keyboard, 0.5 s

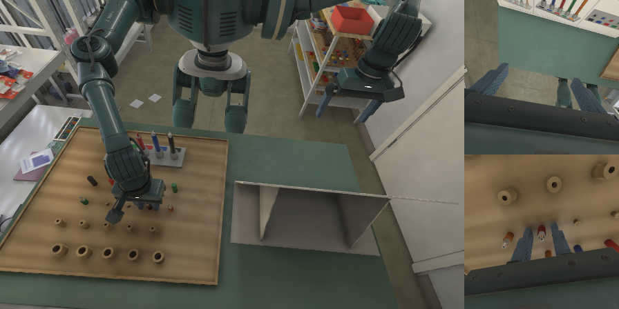R -183 594 245, 0 100 0, -100 0 6, 32. L 327 377 429, 0 100 0, -100 0 6, 110. Base. Camera 1420, 7 80 59, 100 -9 0

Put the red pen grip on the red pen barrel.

R> f1 x32
